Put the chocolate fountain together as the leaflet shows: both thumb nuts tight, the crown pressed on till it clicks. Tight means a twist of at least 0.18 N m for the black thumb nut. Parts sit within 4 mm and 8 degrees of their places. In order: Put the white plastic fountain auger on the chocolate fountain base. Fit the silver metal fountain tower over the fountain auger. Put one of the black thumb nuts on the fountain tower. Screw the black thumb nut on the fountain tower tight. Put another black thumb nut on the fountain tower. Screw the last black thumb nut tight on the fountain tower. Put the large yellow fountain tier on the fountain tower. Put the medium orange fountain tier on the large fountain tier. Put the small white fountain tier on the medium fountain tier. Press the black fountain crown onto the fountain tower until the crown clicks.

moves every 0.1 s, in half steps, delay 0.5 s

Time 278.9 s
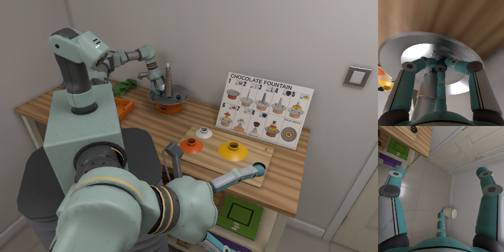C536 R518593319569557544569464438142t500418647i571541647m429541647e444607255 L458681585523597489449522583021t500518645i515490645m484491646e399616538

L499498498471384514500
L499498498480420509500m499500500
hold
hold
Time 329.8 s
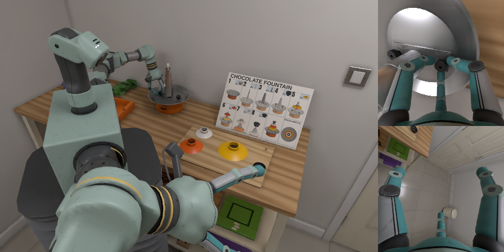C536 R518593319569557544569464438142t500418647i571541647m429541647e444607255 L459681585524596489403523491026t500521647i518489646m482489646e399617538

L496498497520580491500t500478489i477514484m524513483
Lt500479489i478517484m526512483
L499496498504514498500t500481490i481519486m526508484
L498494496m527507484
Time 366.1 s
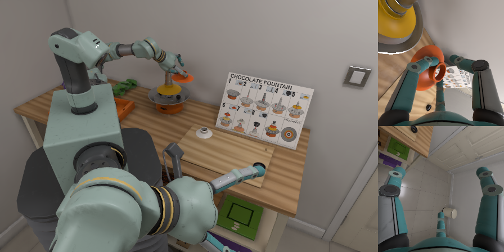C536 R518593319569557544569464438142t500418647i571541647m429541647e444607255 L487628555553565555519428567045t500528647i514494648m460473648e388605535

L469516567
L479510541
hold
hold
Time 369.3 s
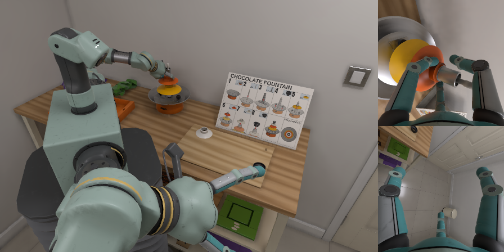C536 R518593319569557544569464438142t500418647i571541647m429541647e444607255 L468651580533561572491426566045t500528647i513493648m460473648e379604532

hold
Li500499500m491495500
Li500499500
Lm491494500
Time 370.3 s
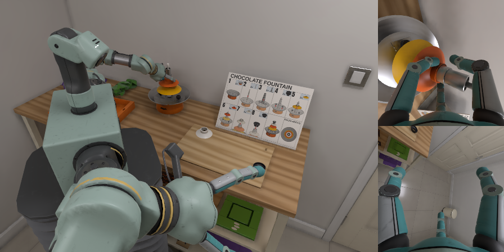C536 R518593319569557544569464438142t500418647i571541647m429541647e444607255 L467654580533561573491425566051t500528647i512495647m450470648e380604532

Lm502501500
hold
Lm503501501
hold
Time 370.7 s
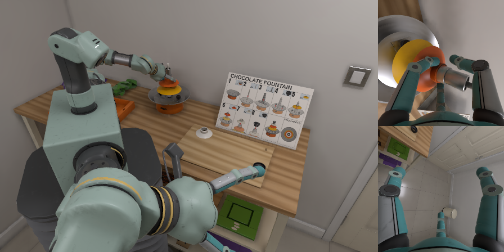C536 R518593319569557544569464438142t500418647i571541647m429541647e444607255 L468654580533561572491426566050t500528647i512495648m452471648e380604532

L497496495m503501501
L488490479m503500501
L476482456m502499500
L463470429502504499500m500499499e458482477
L459466409502510499500m497500499e450482471
L484482401501518502500m496500498
L522506403501526502500
L564532417501530502500m497500499
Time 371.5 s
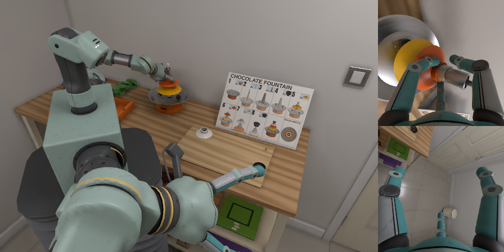C536 R518593319569557544569464438142t500418647i571541647m429541647e444607255 L466653578533561572491426566048t500528647i512495648m455471649e378603531

L588546428501530502500
L599552434501530502500
L598552433501528502500
L594550426501528502500
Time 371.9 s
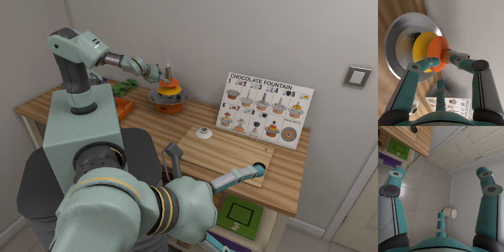C536 R518593319569557544569464438142t500418647i571541647m429541647e444607255 L463649562539560570497425566049t500528647i512495648m452471647e372601528

L588550420501528502500
L584548413501528502500
L579548411501526502500
L576548406500526500500
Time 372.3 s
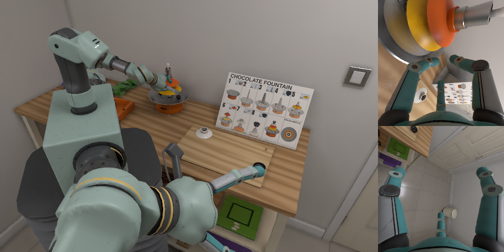C536 R518593319569557544569464438142t500418647i571541647m429541647e444607255 L480658550550560562510424565050t500528647i512495648m450471647e385607534

L568550403500526500500e594558501
L554554404500526500500e584556495
L539556410501524502500e571550493
L523556435501520502500
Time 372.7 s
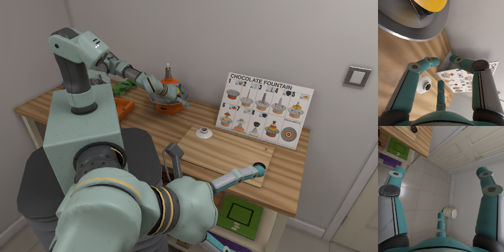C536 R518593319569557544569464438142t500418647i571541647m429541647e444607255 L495667535559560554521424562050t500528647i512495648m450471647e402617539

L510550465500514500500
L503534489
hold
hold
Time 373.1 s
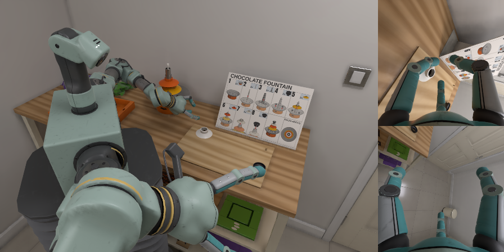C536 R518593319569557544569464438142t500418647i571541647m429541647e444607255 L506676519566561545531424558050t500528647i512495648m450471647e416627539

hold
L497498499
L500500500
L514514501
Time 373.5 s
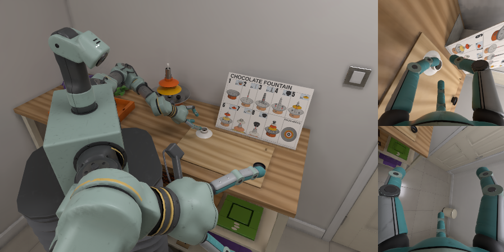C536 R518593319569557544569464438142t500418647i571541647m429541647e444607255 L508684514568561541534424556050t500528647i512495648m450471647e419631538

L530532501
L545546503
L550550504
L544542505
L532530505
L517516502500500500500
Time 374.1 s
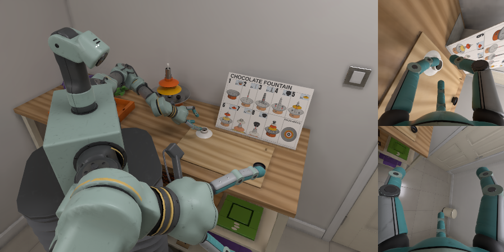C536 R518593319569557544569464438142t500418647i571541647m429541647e444607255 L509685514568561541534424556050t500528647i512495648m450471647e421632537

hold
hold
hold
hold
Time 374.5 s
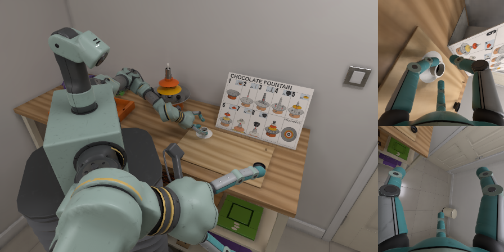C536 R518593319569557544569464438142t500418647i571541647m429541647e444607255 L518693515568561541534424556050t500528647i512495648m450471647e427637535

Lm509505500
hold
Lm509505500
Lm509505499
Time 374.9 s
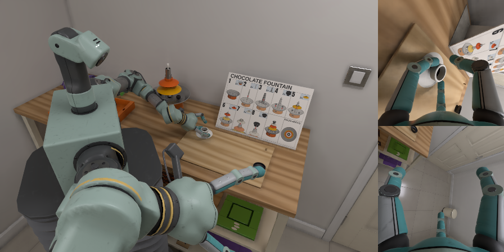C536 R518593319569557544569464438142t500418647i571541647m429541647e444607255 L519695516568561541534424556050t500528647i512495648m450471647e428638535

Lm509505499
Lm509505499
Lm509505498
Lm509504498
Lm509504499
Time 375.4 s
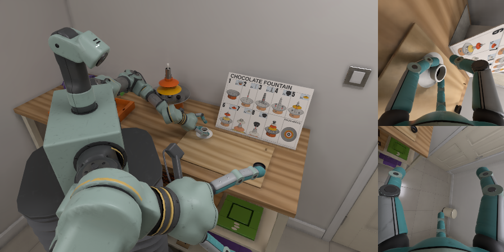C536 R518593319569557544569464438142t500418647i571541647m429541647e444607255 L519695515568561541534424556043t500528647i512495648m460477647e428638535

hold
Lm506503500
Lm506503500
hold
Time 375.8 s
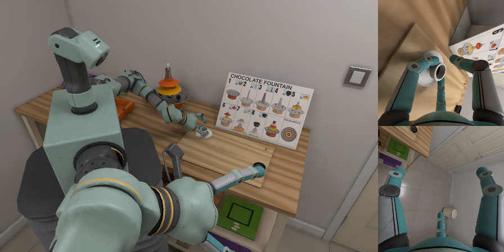C536 R518593319569557544569464438142t500418647i571541647m429541647e444607255 L519695515568561541534424556040t500528647i515496648m465480646e428638535

hold
hold
L496498502
hold
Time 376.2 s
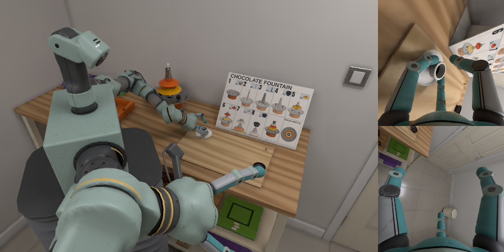C536 R518593319569557544569464438142t500418647i571541647m429541647e444607255 L519695515568561541534424556040t500528647i516496649m467481647e428638535

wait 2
L498484501
L498468501
L496442505500496500500
L491422512500494500500
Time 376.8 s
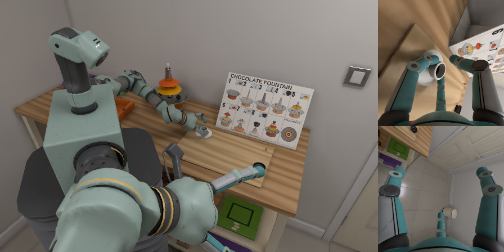C536 R518593319569557544569464438142t500418647i571541647m429541647e444607255 L519695516568561541534424556040t500528647i516496649m467481647e428638535

L477406529500488500500
L463398545500482500500
L450396562500478500500
L445398569500476500500
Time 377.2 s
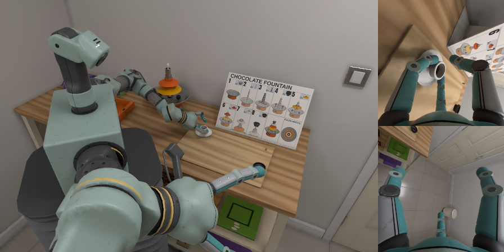C536 R518593319569557544569464438142t500418647i571541647m429541647e444607255 L519691516568561541534424556040t500528647i517496649m467481647e428636536

L440400574500476500500
L440402574500478500500
L440402574500478500500
L440404574500478500500
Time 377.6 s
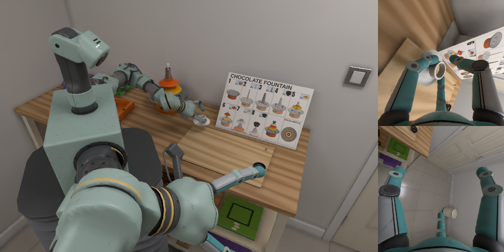C536 R518593319569557544569464438142t500418647i571541647m429541647e444607255 L514674523564561547529424559040t500528647i517496649m467481647e422628538

L440404574500476500500
L441404576502476499500
L441402576502476499500
L441402576500476500500
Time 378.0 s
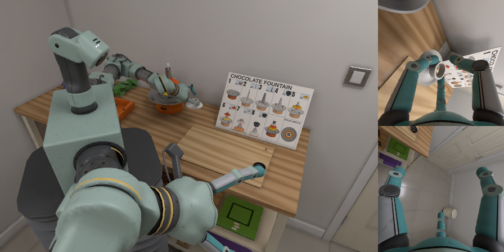C536 R518593319569557544569464438142t500418647i571541647m429541647e444607255 L504658535557561555521424562040t500528647i517496649m467481647e410618540

L439404577500476500500
L438408578500478500500
L435416581500478500500
L431428586500478500500
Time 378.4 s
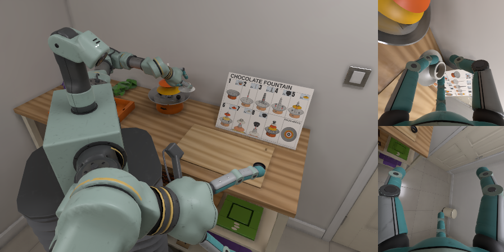C536 R518593319569557544569464438142t500418647i571541647m429541647e444607255 L494642548549561563512424564040t500528647i517496649m467481647e400611539

L429458587500478500500
L430488584500480500500e457498487
L439510572503486501500e456502486
L454514557
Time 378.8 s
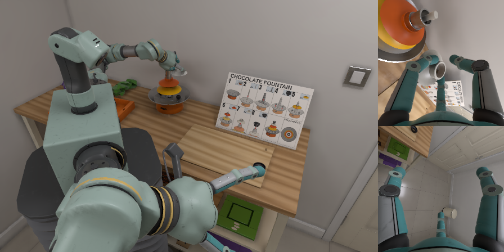C536 R518593319569557544569464438142t500418647i571541647m429541647e444607255 L483626562540561568503425565040t500528647i517496649m467481647e393607537

L471510534
hold
hold
hold
